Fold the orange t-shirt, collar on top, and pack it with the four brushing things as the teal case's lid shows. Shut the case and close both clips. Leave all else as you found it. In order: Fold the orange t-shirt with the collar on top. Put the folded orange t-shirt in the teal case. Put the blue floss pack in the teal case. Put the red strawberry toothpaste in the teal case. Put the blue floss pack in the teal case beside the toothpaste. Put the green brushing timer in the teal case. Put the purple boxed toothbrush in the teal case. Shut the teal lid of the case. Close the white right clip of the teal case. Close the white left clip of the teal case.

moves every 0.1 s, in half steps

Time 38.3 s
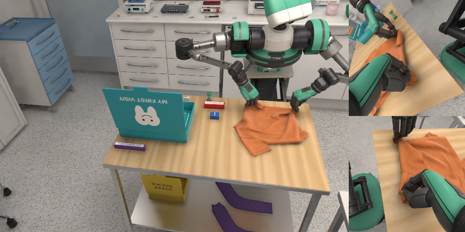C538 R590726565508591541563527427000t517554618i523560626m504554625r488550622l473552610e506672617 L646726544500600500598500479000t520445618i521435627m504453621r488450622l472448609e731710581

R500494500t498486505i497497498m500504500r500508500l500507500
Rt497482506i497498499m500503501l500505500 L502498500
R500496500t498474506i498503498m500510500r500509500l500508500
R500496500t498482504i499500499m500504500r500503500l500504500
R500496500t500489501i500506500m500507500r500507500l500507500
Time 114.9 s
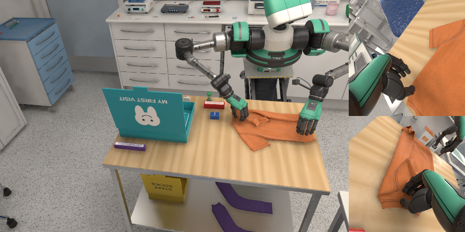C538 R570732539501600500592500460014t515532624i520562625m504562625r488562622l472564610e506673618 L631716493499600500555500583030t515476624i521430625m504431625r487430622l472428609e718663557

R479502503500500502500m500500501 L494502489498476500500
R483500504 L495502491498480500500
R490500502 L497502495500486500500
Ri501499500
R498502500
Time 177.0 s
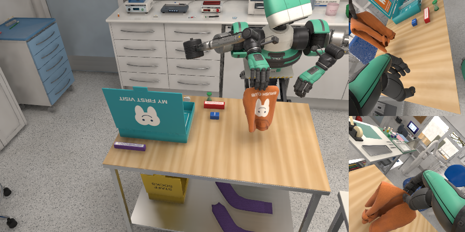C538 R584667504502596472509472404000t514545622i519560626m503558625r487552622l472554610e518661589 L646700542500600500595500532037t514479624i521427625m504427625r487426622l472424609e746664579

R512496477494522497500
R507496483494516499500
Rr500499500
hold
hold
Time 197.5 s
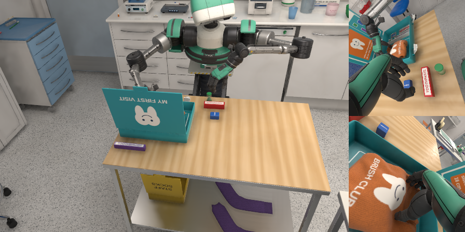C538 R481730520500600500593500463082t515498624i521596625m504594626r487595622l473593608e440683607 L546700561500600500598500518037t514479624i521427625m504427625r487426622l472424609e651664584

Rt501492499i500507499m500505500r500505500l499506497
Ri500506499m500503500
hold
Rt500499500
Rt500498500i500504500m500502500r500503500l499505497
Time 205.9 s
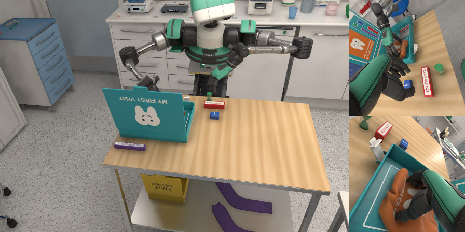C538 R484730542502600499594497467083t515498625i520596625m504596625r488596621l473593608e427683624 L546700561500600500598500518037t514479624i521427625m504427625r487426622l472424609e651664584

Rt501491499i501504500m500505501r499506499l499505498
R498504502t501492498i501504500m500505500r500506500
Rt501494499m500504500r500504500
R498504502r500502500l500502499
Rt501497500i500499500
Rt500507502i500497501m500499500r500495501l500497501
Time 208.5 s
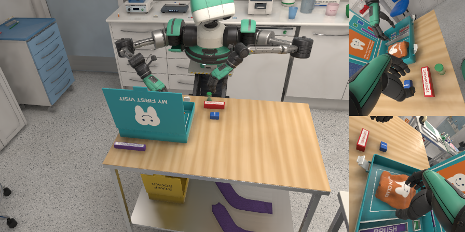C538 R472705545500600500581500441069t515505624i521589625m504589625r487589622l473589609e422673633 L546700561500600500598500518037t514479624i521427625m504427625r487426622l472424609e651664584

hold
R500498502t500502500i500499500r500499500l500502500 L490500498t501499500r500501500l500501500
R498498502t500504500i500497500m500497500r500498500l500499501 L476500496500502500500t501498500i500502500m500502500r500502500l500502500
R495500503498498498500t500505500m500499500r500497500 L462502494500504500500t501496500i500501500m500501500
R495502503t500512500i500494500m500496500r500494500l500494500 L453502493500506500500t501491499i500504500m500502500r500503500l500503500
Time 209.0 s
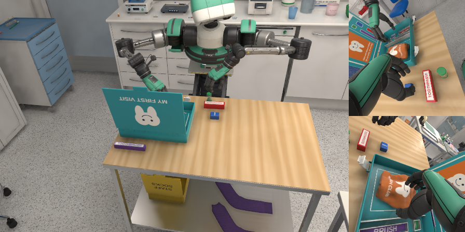C538 R472705545501600499581499441063t515509624i521586625m504588625r487587622l473588610e422673634 L541700560500600500599500517033t515476624i521428625m504428625r487428622l472426609e647664581

R495504505499498496500t500503500i500496500m500496500r500496500l500497500 L445504490500506500500t500498500m500503500
R495504505499498496500t500504500i500495500m500495500r500495500l500498499 L443504489500506500500t500497500m500502500r500504500l500504500
R495504507497496495500i500496500m500495500r500496500l500497500 L443508487498506500500t499501501l500502500
R495504507t500503500i500495500m500495500r500495500l500495500 L444508485498506500500t499500500r500504500l500504500
R495506507496496497500t500504500i500495500m500495500r500495500l500495500 L444510483t500492498i500504499m500503499e450494472
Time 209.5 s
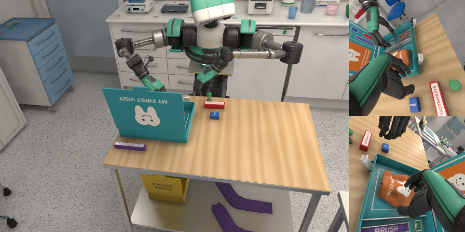C538 R471706547504600497582496443050t515515624i521579625m504580625r487580622l473581609e421674636 L527702557501600500599499511027t515473624i521431625m504430625r487433622l472431609e634664572

R497506508i500495500m500495500r500495500l500496500 L444510483500506502500t500497500i500504500m500505500r500503500l500504500
R499508508499496496500t500504500i500495500m500495500r500495500l500496500 L446510482500506502500l500502500
R499506508499496496500t500504500i500495500m500495500r500495500l500495500 L446510482500506502500t500501501i500502501m500504501r500502500l500502500
R497508508497496495500t500504500i500495500m500495500r500495500 L445512477498504500500i500499500m500499500
R498510510497496495500t500504500i500495500m500495500r500494500l500496500 L441516475498506500500t501493498i500503499m500502499r500502500l500502500
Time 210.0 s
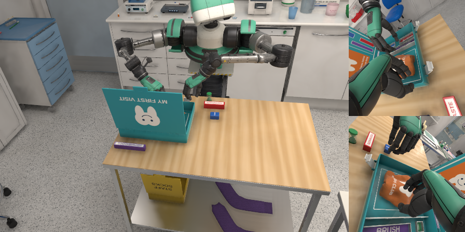C538 R470708549507600495584491446036t515520624i521571625m504573625r487572622l473575609e420675639 L513705552500600500600500507020t515470624i521435625m504435625r488436622l472434609e621664566

R500512512497496495500t500504500i500495500m500495500r500494500l500495500 L440522471t500501500i500501500m500501500
R500514510499494496500t500507500i500495500m500495500r500494500 L440524471500506502500t500495499i500504500m500503500r500502500l500502500
R498516510499494496500t500505500i500495500m500495500r500494500l500495500 L448526472t499502501i500499501m500501501
R500520510499496496500t500505500i500495500m500495500r500494500l500495500 L457530477498504502500i500499500r500502500l500502500e455510493
R500522510497496495500t500505500i500495500m500495500l500495500 L472534484498504502500t500496499i500503499m500502499
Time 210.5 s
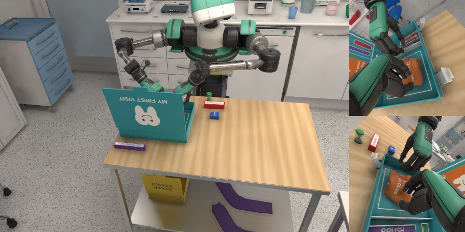C538 R470712551511599494586488450023t515527625i521564625m504566625r487563622l473568609e419676642 L501711545500600500600500503016t515468624i521436625m504437626r488438622l472436609e606668563

R502526510497496495500t500505500m500495500l500495500 L485538494t500500501i500502500m500503500
R503534509497498495500t500505500m500496500 L496546497500502500500t500496499i500502500m500502499
R507542507t500506498i500496499m500498499 L500556500t501489497i500505499m500503499
R509548505498500498500t500502500i500499500m500499500 L502558500t500499500i499500500m500501500
R512546504498500498500 L500554502t500504501i500500501m500500501
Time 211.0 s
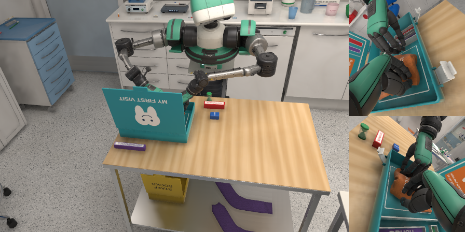C538 R472722553514599492586484452010t515534624i521559625m504561625r487561622l473563609e419678645 L499725544500600500600500501005t515461623i521440625m504441625r488439622l472437609e604673563

R512538502498500498500 L502542500m500499501
R514526500i500501500 L500528500e500508502
R510514502 L502518500e500502500
Lm500498501
hold
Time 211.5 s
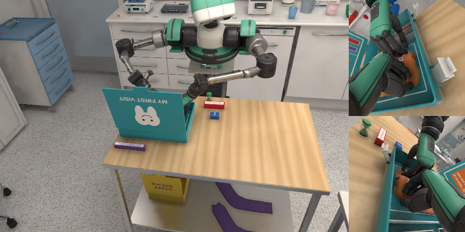C538 R474727553515599491586483452012t515533625i521560625m504560625r487561622l473563609e419680645 L498728544499600500600501501010t515466624i521441625m504442624r488440622l472437609e604675563

Lm500497501r500499500
Lt500501501i500497501m500496502
hold
Lm500496502r500499500
R499500496 Li500496501m500496502
Lm500495502
hold
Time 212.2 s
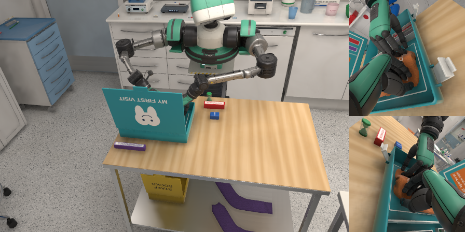C538 R474727553515598491586483452012t515533625i521560625m504560625r487561622l473563609e419680645 L498728544499600500600501501011t515466625i521441625m504441625r488439621l472437609e604675563

Li500496501
Lt500502500
Lm499495503
R500502498 L502512500i501496501
R500506498 L502508500
R502512498502500502500 L502506500i501496501m500494502
R502512498 L502506500i500496501
R502512498502500502500
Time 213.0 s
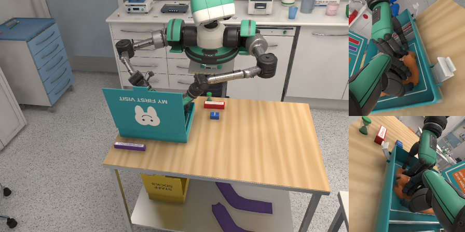C538 R475729553514599492586484452012t515533625i521560625m504560625r487561622l473563609e420681644 L499728544499600500600501501013t515468625i521439625m504439625r488439622l472437609e604675563

R500512500502500502500 L500506500
R500510500501500504500
R500506500502500502500
Lt501500500m500496502
Li500498501r500501500
Lm500497502
R498502500m499500500
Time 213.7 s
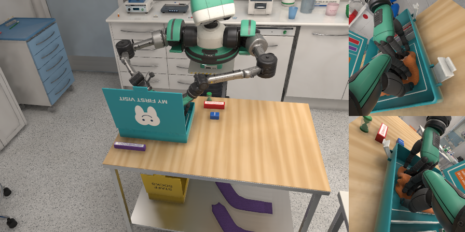C538 R475730553512599493586486451012t515533625i521560625m504560625r487561622l473563609e420681644 L499728544500600500600500501013t515467624i521439626m504439626r488439622l472437609e604675563

R496502499502500502500 Lt500499500m500497501
R492500501
R490500502503500505500e498488502 Li500498501
R488500502503500505500
R490500502503500505500
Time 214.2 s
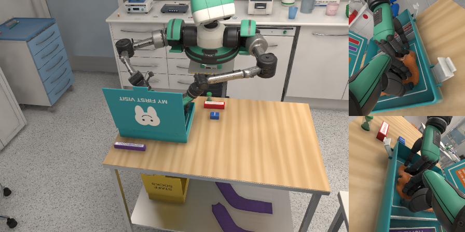C538 R473730553509599495587489451012t515533625i521560625m503560625r487561622l473563609e420680644 L499728544500600500600501501012t515467625i521439626m504439625r488439622l472437609e604675563

R490502502503500505500m501500500
R490500502503500505500 Lm499498501
R490500502501500504500 Li500498500
R490500502501500504500 Lt499500500
R490500502501500504500 Lm500498501
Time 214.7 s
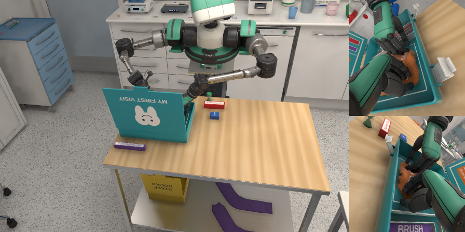C538 R470730554506600497587493451012t515533625i521561625m504560625r487561622l473563609e419679644 L498728544500600500600500501012t515467625i521439625m503439625r488440622l472437609e604675563

hold
R496502499502500502500
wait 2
R500500500
Lt501500500
Li500499501
R500500500 Lt501500499
Lm501498501
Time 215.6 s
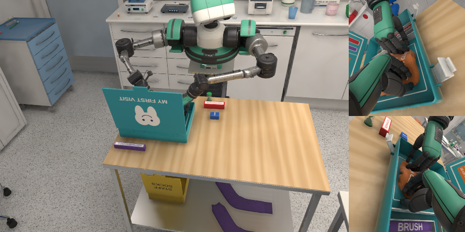C538 R469730555504600497587495451012t515533625i521560625m504560625r487561622l473563609e419679644 L498728544499600500600501501012t515467624i521440626m504439625r488440622l472437609e604675563

hold
hold
Lt500500501m500498501
Li500498500
hold
hold
Lm499498501
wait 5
R500500500502500502500 L504506501501500496500t500499499
R500500500501500504500 L508506501501500494500m500498501
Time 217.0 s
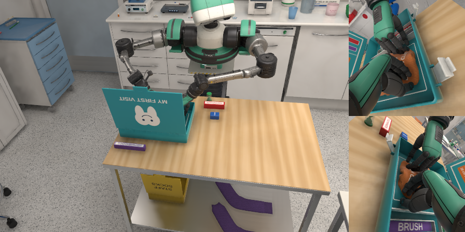C538 R469730555504600498587496451012t515533625i521560625m504560625r487561622l473563609e419679644 L499728544500600500600500501012t515467624i521439625m504439625r488440622l472437609e604675563

R500500502503500505500 L508506499501500492500
R498502502503500505500 L510506500499500492500
R498502502503500505500 L510506500499500492500
R498500500503500507500 L512506500501500492500t500498499i500503499m500502499r500504500l500504500
R500500500503500507500 L510506500501500492500t501492498i500506499m500504499r500505500l500505500
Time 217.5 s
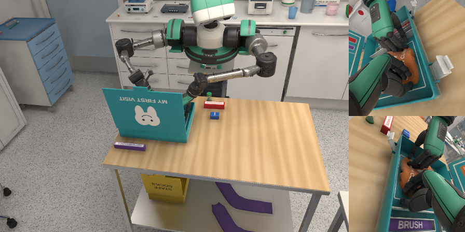C538 R469730555499600500587501451012t515533625i521560625m504560625r487561622l473563609e420679643 L501727544505600500600495501011t515465623i521439625m504440625r488441622l472439609e603674563

R500500500503500507500 L510506502501500492500t501486496i500509497m500505498
Lt501485495i500509497m500504498
L504504501501500496500t501491497i500506498m500503499r500502500l500502500
L502504500t501500500i500501500m500500501
Lt500504502i500499501
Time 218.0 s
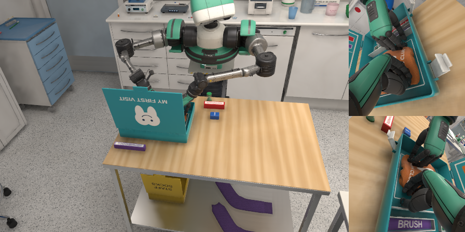C538 R468730555497600501587504451012t515533625i521560625m504560625r487561622l473563609e420679642 L502728544508600500600492501000t515455621i521446624m504444623r488445622l472443609e602673563

Lt500505502r500501500l501501500
Lt500505502i500499501r500501500l501501500
Li500498501r500502500l500502500
Lt500503501
Lm500499501
Lt500502501
R500498500 Lt500502501i500497501
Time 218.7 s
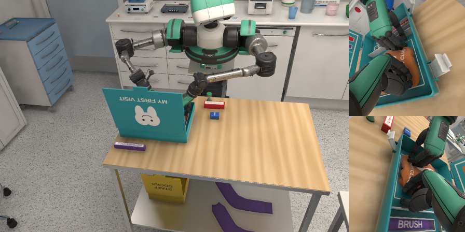C538 R469730555497600501587504451012t515533625i521560625m504560625r487561622l473563609e420679642 L502728544508600500600492501001t515462623i521446624m504444624r488448622l472446609e602673563

R500492500498500498500 Lt500502501
R500482500497500493500
R502476500496500489500
R506476499494500489500 Lr500501500
R515482496494500489500
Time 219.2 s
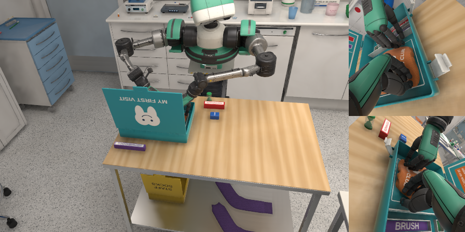C538 R470726555503600498587496451012t515533625i521560625m504560625r487561622l473563609e419678644 L502728544508600500600492501003t515463624i521446624m504444624r488448622l472446609e603673563

R523490493494500487500
R528500490494500487500 Ll500501500
R528506490496500489500
R519516493497500493500
R511524496
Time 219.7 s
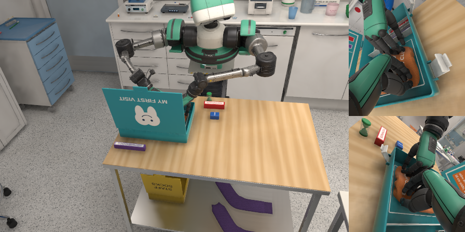C538 R476727553512599494586487451012t515533625i521560625m504560625r487561622l473563609e420680643 L502728544508600500600492501003t515463624i521445624m504444624r488448622l472447609e603673563

R504526499498500498500
R502520500
R500510500
R500506500
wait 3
R500504500502500502500m499500501
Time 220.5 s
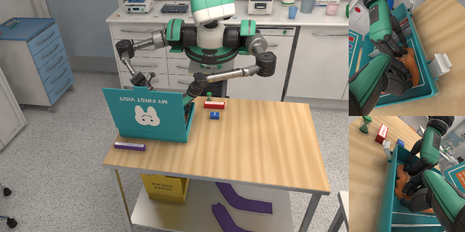C538 R476730553513599493586485452012t515533625i521560625m504560625r487561622l473563609e420681643 L502728544508600500600492501003t515463624i521445624m504444624r488448622l472447609e602673563

R500504500503500505500
R500506500503500505500
R498506500503500505500m500501500
R496506501503500505500
R494506501503500505500
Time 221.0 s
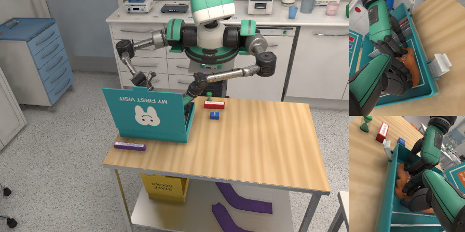C538 R476730553510599495587489451012t515533625i521560625m504560625r487561622l473563609e420681642 L502728544508600500600492501003t515463624i521445624m504444624r488448622l472447609e603673563

R492506501503500505500
R490506502503500505500
R485506504503500505500
R481506505503500505500
R479506507503500505500
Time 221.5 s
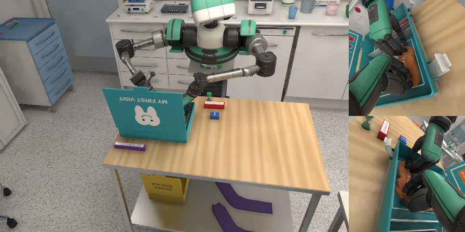C538 R474730553507600496587492451013t515533625i521561625m504561625r487561622l473563609e420680643 L502728544508600500600492501003t515463624i521445624m504444624r488448622l472447609e603673563

R479506507503500505500
R485506506i500498501m501499501
Rm501498501
Ri500497500m500497500
Rm500496500
Ri499497498m500496499
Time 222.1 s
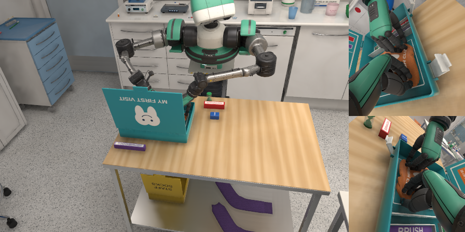C538 R471730554505600497587494451013t515533625i521561627m504563626r487561622l473563609e420680644 L502728544508600500600492501004t515463624i521445624m504444625r488448622l472447609e602673563

Rm500495499
hold
Rm500496499
Rm500497499 L502504500
Ri501500500
R498502500i501501500 L500500500
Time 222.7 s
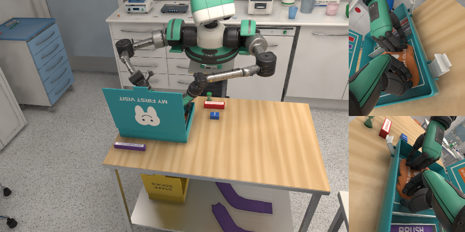C538 R471731555505600497587494451010t515533625i521559625m504558625r487561622l473563609e420680644 L502728545508600500600492501004t515463624i521445624m504443625r488448622l472447609e603673563

R500494500t500499500m500500499 L500496500
R500486500i500502500m500501500r500500499 L500488500t500501500i500498501m500499501r500498500l500498500
R500476500i500502500m500502500l500501500 L500482502t500502501i500498501m500498501r500495500l500495500
R500470500t500499500i500502500m500503501r500501500 L500474502t500505500i500495500m500495500r500491500l501493500
R500466502t500499500m500503501l500502500 L500472502t500502500i500498500m500498500r500494500l500494500
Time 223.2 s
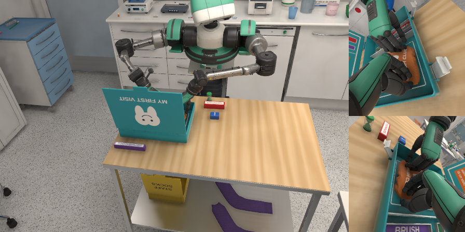C538 R471727554505600498587495451013t515532625i521561625m504560625r487561621l473564609e419679643 L502724545509600500600491501008t515465625i521442625m504441625r488444622l472442609e603672562

R500466502t500498500i500502501m500503501r500502501l500502500 L500470500t500505500i500495500m500495500r500492500l500493500
R498464500i500501500m500502500 L500470500t500502500i500498500m500499500r500497500l500496500
R498466500500500502500t500498500i500502500m500502500r500503500l500502500 L500470500500500502500t500504500i500496500m500496500r500495500l500495500e504482501
R498466500502500502500t500499500i500501500r500501500l500501500 L502470500499500504500t500501500i500499500m500499500r500499500l500498500
R500466502503500505500t500498500i500502500m500502500r500502500l500502500e501484492 L504468499501500508500t500503500i500497500m500497500r500497500l500497500
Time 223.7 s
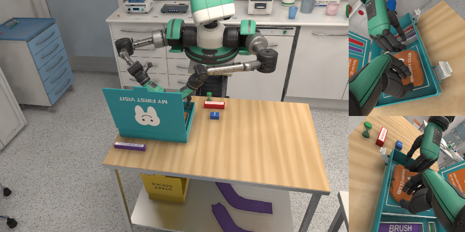C538 R471717554504600498587496451019t515530625i521564625m504564626r487564622l472567609e419677643 L502716545507600500600493501018t515470624i521437625m504436625r488436622l472434609e603668563

R500466500t500499500i500501500l500501500 L506470499501500508500m500499500r500499500
R500466500501500504500t500498500i500502500m500502500r500502500l500502500 L504470499501500508500t500503500i500497500m500498500r500498500l500497500
R500470502501500504500i500501500m500501500l500501500 L504474501499500506500
R500474500t500498500i500501500m500501500l500501500 L504478499499500506500m500498500r500498500
R500480500502500502500r500501500 L504482501
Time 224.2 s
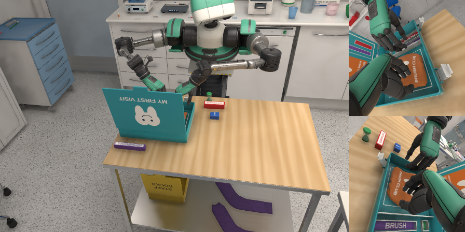C538 R470710555500600499587499451023t515528625i521566625m504566625r487566622l472568609e420674642 L503710544500600499600500501023t514472624i521434625m504434625r488434622l472431609e607667563

L502490500502500502500
R500496500
L500500500
hold
hold
L514498500500502500500t501503500i500497500m500497500r500497500l500497500
